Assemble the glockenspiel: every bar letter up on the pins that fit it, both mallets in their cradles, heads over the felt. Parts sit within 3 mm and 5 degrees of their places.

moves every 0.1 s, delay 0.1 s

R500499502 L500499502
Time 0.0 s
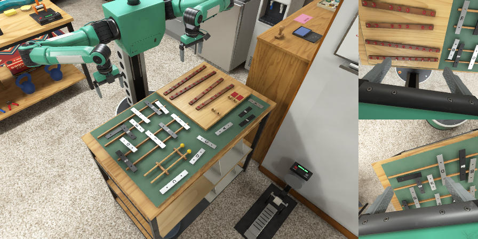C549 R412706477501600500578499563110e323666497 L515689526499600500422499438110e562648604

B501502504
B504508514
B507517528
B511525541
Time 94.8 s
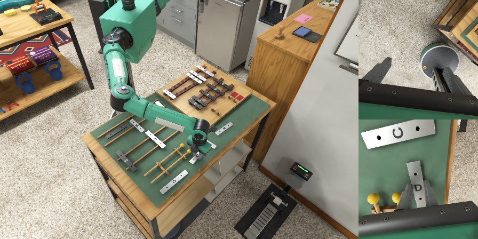C549 R521759415500600501578500437023e434685443 L540689666500600500467500405110e502671742

R495456521500508500500
R492465538500513500500
R488480553500518500500
R486492562500521500500
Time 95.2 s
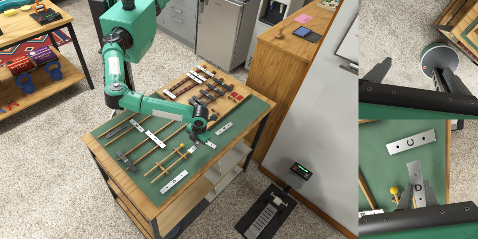C549 R519744424501600500570500428023e428679442 L540689666500600500467500405110e502671742

R486497564500523500500e487497498
R486499563501526501500e492497499
R485499564501529501500e498497500
R485500565501531500500e503498501
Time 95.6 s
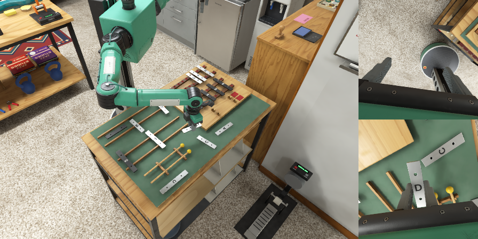C549 R513742450500600500542499409023e422678440 L540689666500600500467500405110e502670742

R486499565500532500500
R486499565500533500500
R486500564501532500500
R485500565501531501500
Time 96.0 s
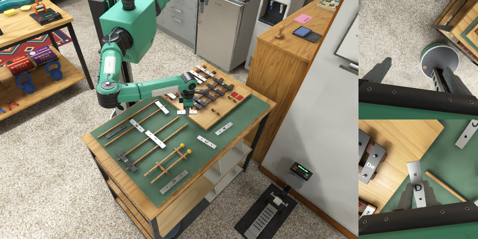C549 R508742473500600499503499400023e423677441 L540689666500600500467499405110e503671742

R485500565501530501500
R485500565501528500500e531497507
R485502564501525500500e538496511
R486504563501522500500e542498513
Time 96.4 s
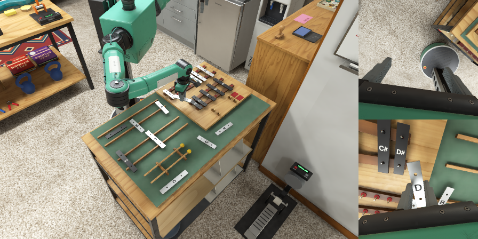C549 R501742503500600500455500411023e433677443 L540689666500600500467500405110e503671742

R487506559501520500500e543501515
R489507546501515501500
R492505533501511501500
R495503516
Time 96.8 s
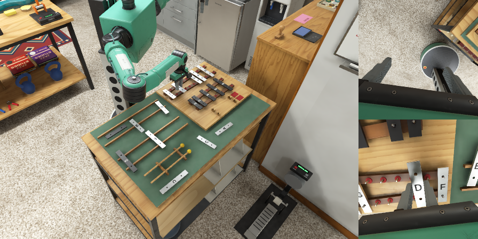C549 R496744525500600500433500426023e450677449 L540689666500600500467500405110e502670742

R497501505
hold
hold
hold
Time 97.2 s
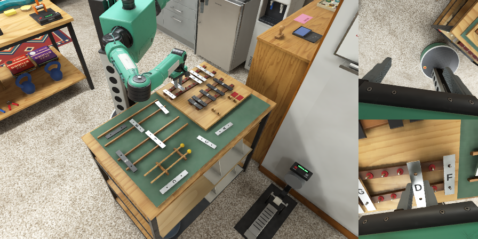C549 R495745531499600501428500430023e453677450 L540689666500600500467499405110e502670742

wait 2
R498499499
hold
R499499499
hold
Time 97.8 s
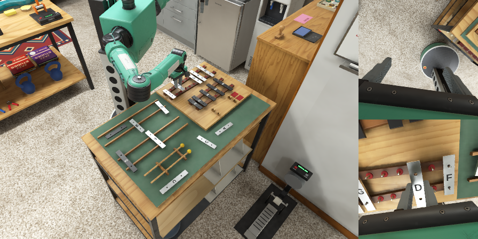C549 R495745531499600501428500430023e453677450 L540689666500600500467499405110e502670742

hold
R499503500500500499500
R499506501
R499509501
R499511500
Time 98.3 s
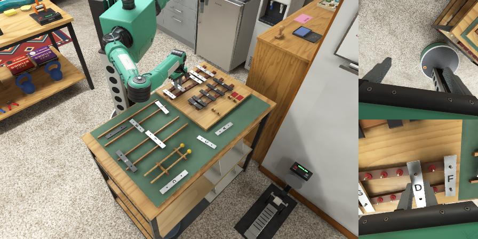C549 R495747531500600501428500430023e453678450 L540689666500600500467499405110e502670742

R499510500
R499508499
R499504499
hold
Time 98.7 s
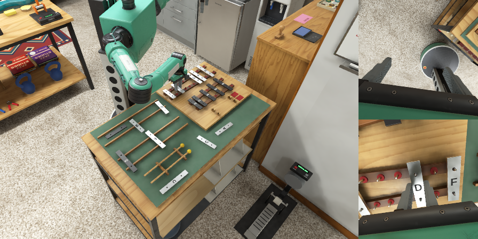C549 R495751531500600501428500430023e454681450 L540689666500600499467499405110e502670742

hold
R499500499500500500511
hold
hold
R499500500
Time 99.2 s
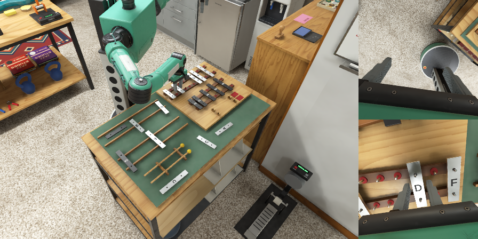C549 R495751531500600501428500430034e454681450 L540689666500600500467499405110e502670742

R499494500
R499484500
R492478490
R479478473e460486483
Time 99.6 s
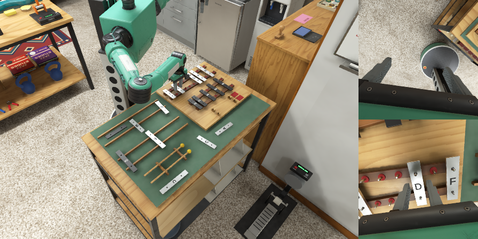C549 R495749531500600501428500430034e453680450 L540689666500600500467499405110e502670742

R467483457
R461491449500499500500 L497498498500500500500
R458497445499498500500 L498498499
R458500445499498500500
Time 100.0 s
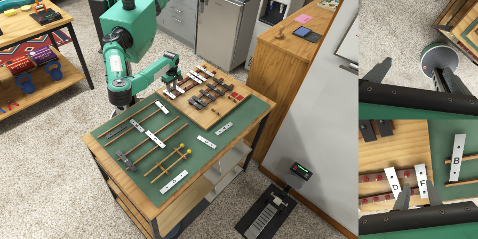C549 R484742516500600501429501430034e429677442 L540689666500600499467499405110e502671742

R457500446499498500500
R457500446499497501500
R456500447
R456501447499498501500
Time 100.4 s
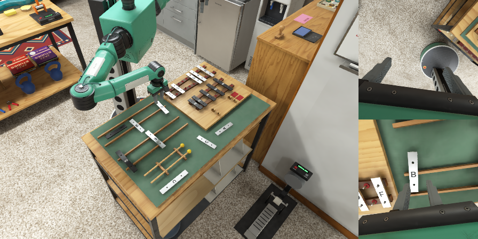C549 R466742493500600501431501427034e390681441 L540689666500600499468499405110e502671742

R455503448499498500500e425514532
R457506450499498500500
R463508457
R471509467499499501500
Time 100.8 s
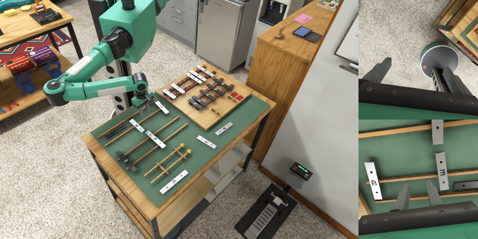C549 R448744472501600501434501425034e357686454 L540689666500600499467499405110e503671742

R482506481
R492503492
R498500498
hold
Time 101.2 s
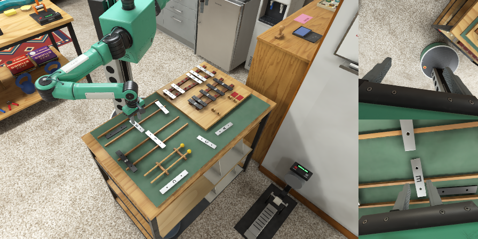C549 R440747463500600500434500425034e348687460 L540689666500600499468499405110e503671742

hold
R501505499504500504500
R503511497508500508500
R503517496509500509500
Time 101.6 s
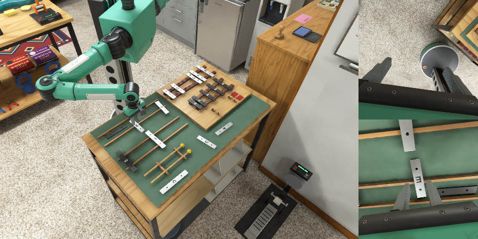C549 R440748462496600504434500425034e349686459 L540689666500600499468499405110e503671742

R502519497507500508500
R500518499504500505500
R500514500502500502500
R499509501e505502498
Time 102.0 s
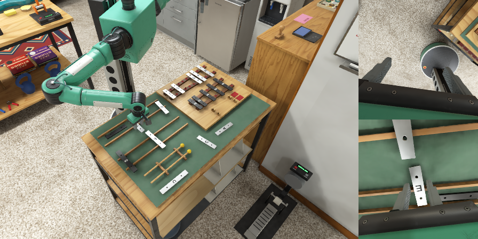C549 R442755461487598512434501425034e358685453 L540689666500600500467499405110e503671742

R499505500e503502499
R499502500500500500500e501503500
Re502501499
hold
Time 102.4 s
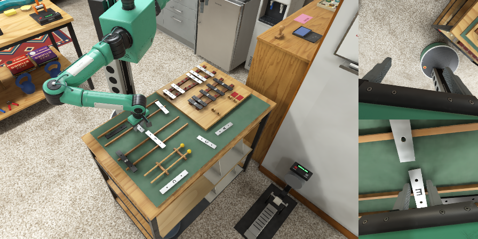C549 R442758461486598513434501425034e359685453 L540689666500600499467499405110e503671742

hold
R500498501500500500481
hold
hold
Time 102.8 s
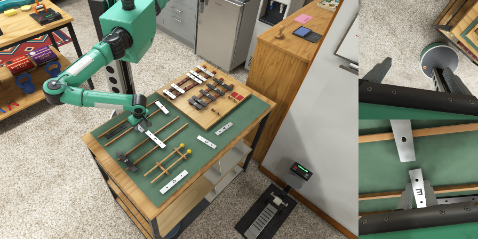C549 R442758461486598513434501425023e359685453 L540689666500600499468499405110e503671742

hold
R499498500
R499489500
R500479501
R503471505500495499500
R507468510500489499500
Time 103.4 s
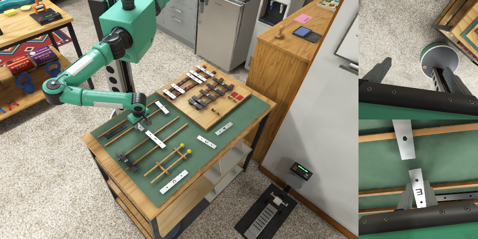C549 R442754461486598513434501425023e358685453 L540689666500600499467499405110e503671742

R510473515499483499500
R513482519499479499500
R515490521500476499500
R515495522500474499500
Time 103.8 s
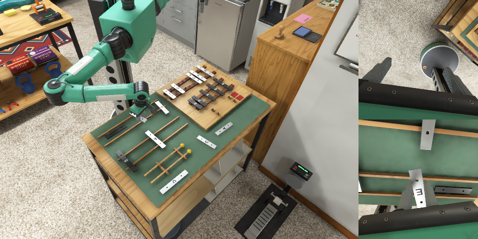C549 R446743467485599508453501412023e362685451 L540689666500600499467499405110e503671742

R516497523500471498500
R516499523500470498500
R516500523500468498500
R516500523501466498500
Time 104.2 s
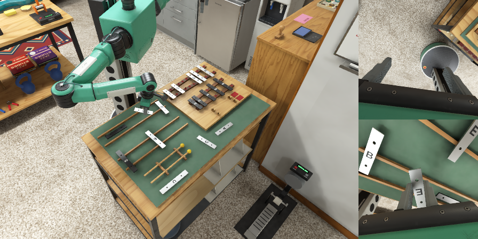C549 R453742476485599501493500400023e373683446 L540689666500600499467499405110e503671742

R517499524501463498500
R517499523501463497500
R517499524502461497500e530495493 Le500500500
R516499524502460498500e530494494
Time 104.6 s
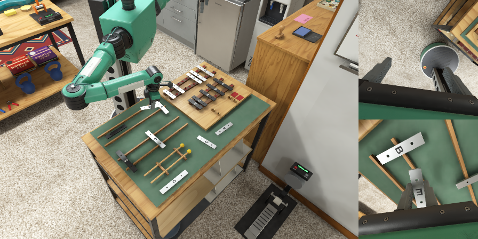C549 R459742484488599495538500408023e386682442 L540689666500600499467499405110e503671742

R516499524502459498500e531494495
R516500525503459498500
R516500525503460498500
R516500525503462499500
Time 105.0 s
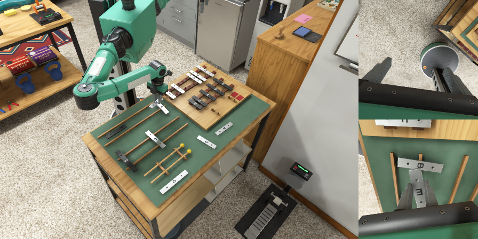C549 R467742495495600493587501452023e399680440 L540689666500600499467499405110e503671742

R515500525503464499500
R515500526503465499500e534494501
R515500526502467500500e536494501
R515500526502469500500 Le500499500
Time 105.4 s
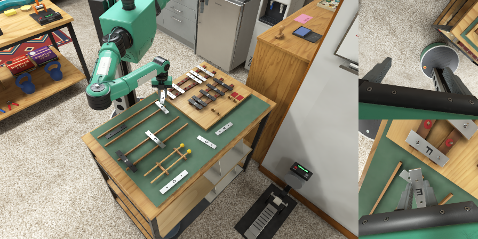C549 R474742506500600495600500504023e413679440 L540689666500600499467499405110e503671742

R514502525502471500500
R514502525502474500500
R513504525502476501500
R513504525502477501500
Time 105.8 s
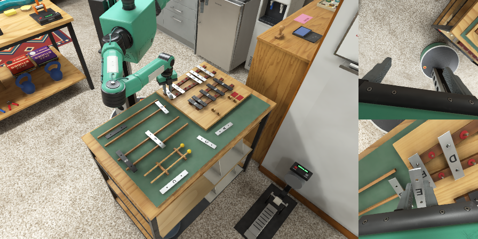C549 R480743517501600498589500545023e429677442 L540689666500600499467499405110e502671742

R512505523501482500500
R510505521501487500500
R505502512501493500500
R501500504
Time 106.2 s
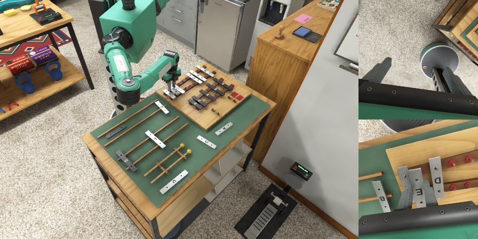C549 R486745526500600499573501568023e443678446 L540689666500600499467499405110e502671742

hold
hold
R498502501
R498506501500500499500
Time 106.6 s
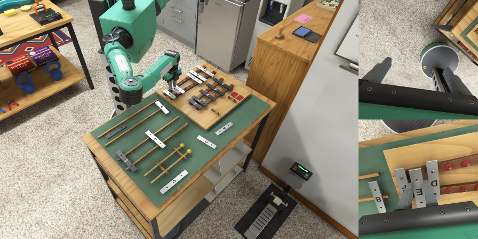C549 R486746527500600500572500569023e445678446 L540689666500600499467499405110e502671742

R498509501
R498511500
R499510500
R499508500
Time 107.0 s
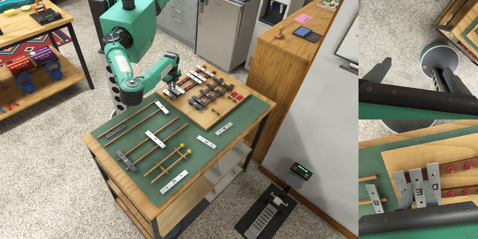C549 R486749528501600500572500570023e445680446 L540689666500600499467499405110e502671742

R499504500
hold
hold
R499501500500500500510
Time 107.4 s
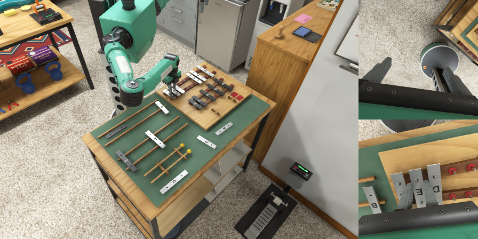C549 R486751528501600500572499569023e445681446 L540689666500600499467499405110e502671742

R499501500500500500503
hold
hold
hold
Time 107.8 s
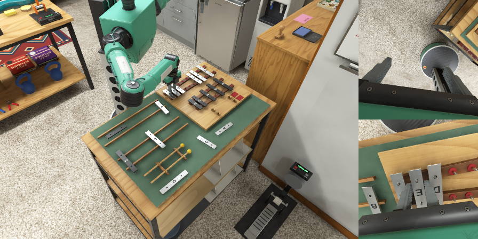C549 R486752528500600500572500569026e445682447 L540689666500600499467499405110e502671742

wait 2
R499493499
R498485499
R497477495
R494474488500501500500e483484495
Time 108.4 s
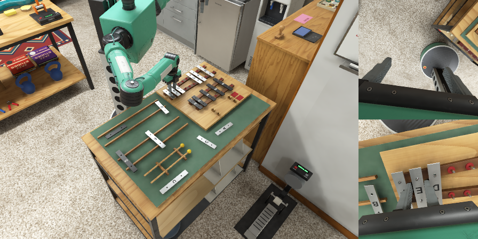C549 R486749528501600500572499570026e445680446 L540689666500600499467499405110e502671742

R486480470500503500500
R478490453499505500500
R473503445500506501500
R475510447500506501508
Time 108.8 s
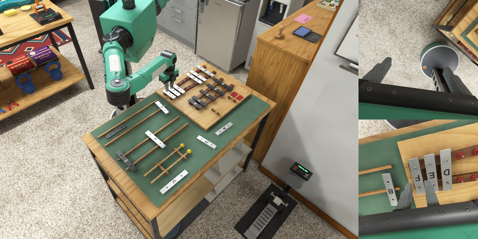C549 R481741516501600500575500567026e427677441 L540689667499600499467499405110e502670742

R480513459499505500500
R487512473499503500500
R494507487
R498502496
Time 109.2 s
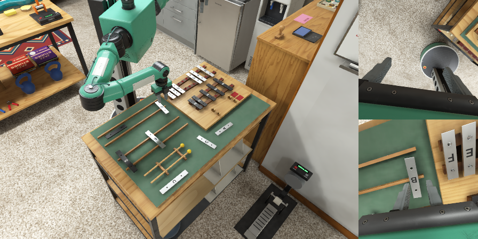C549 R473746499500600500579500561034e403681440 L540689666500600499468499405110e502670742

hold
hold
hold
hold
R497506499
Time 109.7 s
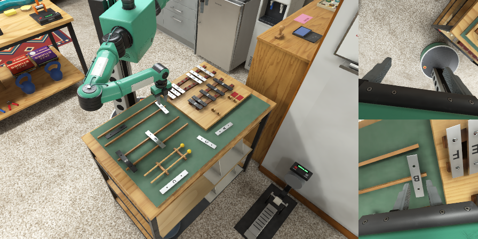C549 R472746498500600500579500561034e402681440 L540689666500600499467499405110e502670742

R496514499
R496520499
R497521499
R498517500
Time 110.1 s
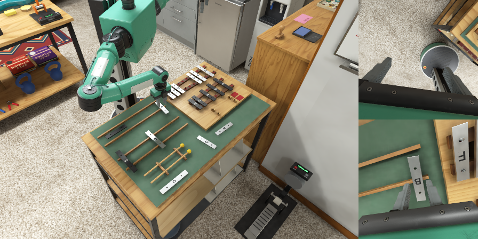C549 R472752497500600500579500561034e401682440 L540689666500600499467499405110e502670742

R498512500
R499505500
hold
hold
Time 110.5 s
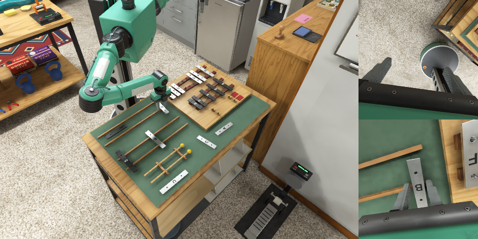C549 R471757497500600500579500561034e402684440 L540689666500600499467499405110e502670742

R499500500500501500481
hold
hold
hold
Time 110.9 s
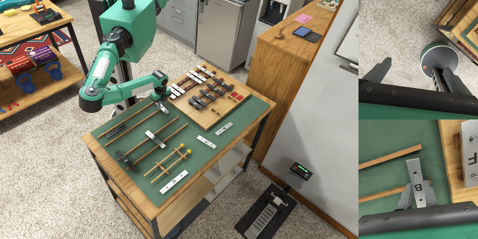C549 R471757497500600500580500560023e402684440 L540689666500600499467499405110e502670742

R499498500
R499491500
R501482501
R506471508500499499500
R512464517e525487499 Le501501499
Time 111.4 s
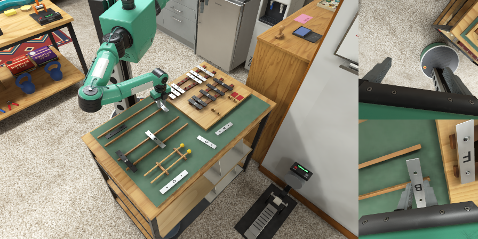C549 R472752498500600500580500560023e401683440 L540689666500600499467499405110e502670742

R522471531500498500500
R531483542500498501500
R536494548500497500500
R536499550500496500500e579494516
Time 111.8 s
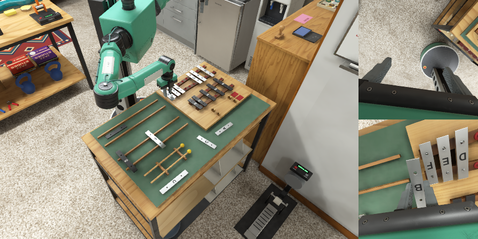C549 R482742511500600499578501563023e420678440 L540689666500600499468499405110e502670742

R535501549501496499500e574495524
R535502548501496499500e569497528
R534504547501496499500e563501531
R531506543501497499500
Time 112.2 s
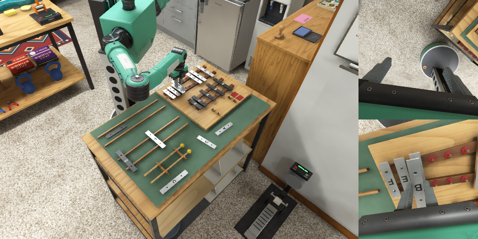C549 R498743532500600499574501567023e452676450 L540689666500600499467499405110e502671742

R524508534
R516505522500499499500
R508503511
hold
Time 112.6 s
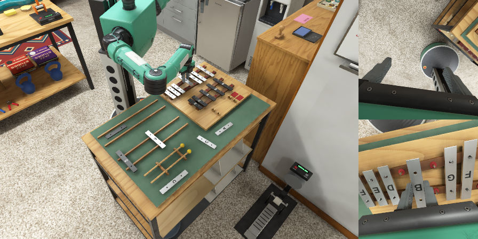C549 R507746544500600499572500569023e470677461 L540689667499600499467499405110e502670742

R499499499501500500500
hold
hold
R499503499
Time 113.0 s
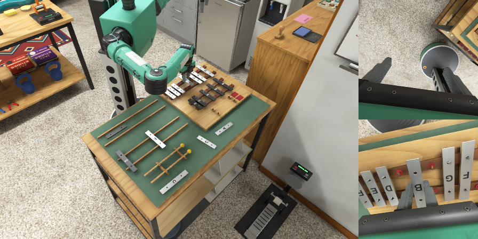C549 R508746545500600500572500569023e471678461 L540689666500600499467499405110e502670742

R499506498
R499509498
R499510499
R499509499
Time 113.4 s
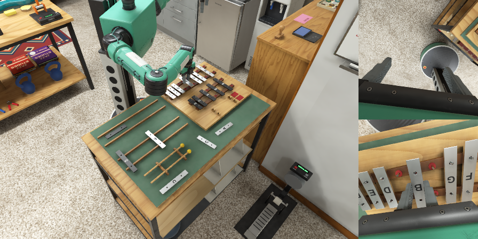C549 R508749544500600500572500569023e471679461 L540689666500600499467499405110e502670742

R499507499
R499504499
hold
hold
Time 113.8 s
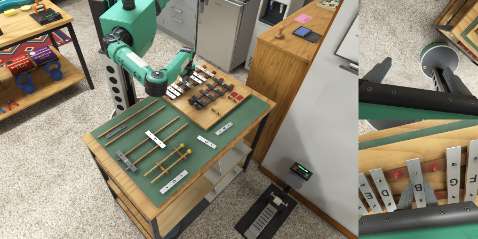C549 R508751544500600500572500569023e471681461 L540689667500600499467499405110e502670742

R499500500500500500511
hold
L499499499
hold
R498494499
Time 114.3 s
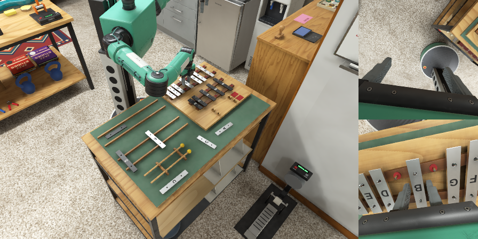C549 R508752544500600500572500569034e471681461 L540689666499600499467499405110e502670742

R498485499
R498478488500502500500
R497477468500505500500e473486482
R495483450500509500500e456489471
